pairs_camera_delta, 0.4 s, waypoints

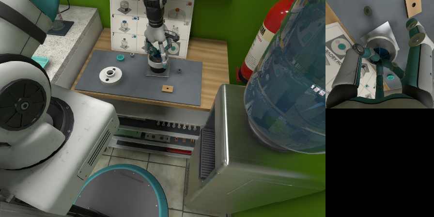R -23 -264 883, 3 53 85, -100 4 1, 11, tips 0 -14 133, 90 -29 144, 8 11 132, -8 11 132, -95 -30 143. Base. Camera 704, 2 -55 -83

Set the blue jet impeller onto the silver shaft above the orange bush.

position x=+0 y=+4 z=+2 grip=-11 thumb thumb_x=+0 thumb_y=+7 thumb_z=-6 index index_x=+1 index_y=+0 index_z=+0 middle middle_x=-4 middle_y=-5 middle_z=-4 ring ring_x=+4 ring_y=-6 ring_z=-5 little little_x=-5 little_y=-2 little_z=-3 | base forward=+0 left=+0 turn_left=+0.0
